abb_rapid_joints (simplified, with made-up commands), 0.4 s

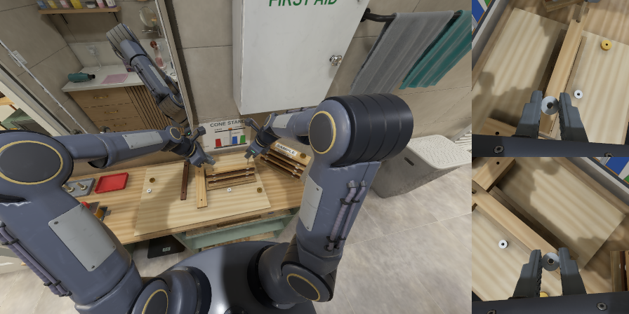R joints -39 28 -48 106 31 41 108, 499 -168 209, 30 30 -91, 71 -71 0, 18. L joints -12 33 4 99 15 36 108, 497 2 208, 16 -55 -82, -96 -27 0, 18. Torso joints 513. Base. Camera 48 -16 743, 63 -13 -76, -20 -98 0
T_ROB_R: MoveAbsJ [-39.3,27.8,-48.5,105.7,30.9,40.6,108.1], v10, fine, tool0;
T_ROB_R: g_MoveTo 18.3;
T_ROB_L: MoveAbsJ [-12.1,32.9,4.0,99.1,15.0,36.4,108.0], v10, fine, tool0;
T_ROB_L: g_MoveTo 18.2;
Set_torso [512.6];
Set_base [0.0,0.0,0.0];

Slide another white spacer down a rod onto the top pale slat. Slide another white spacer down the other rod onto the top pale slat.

T_ROB_R: MoveAbsJ [-31.0,32.4,-41.3,108.6,38.1,33.2,99.3], v150, fine, tool0;
T_ROB_R: g_MoveTo 10.9;
T_ROB_L: MoveAbsJ [-8.4,38.6,5.7,101.5,16.8,29.0,102.4], v150, fine, tool0;
T_ROB_L: g_MoveTo 10.3;
Set_base [-0.1,0.0,0.0];
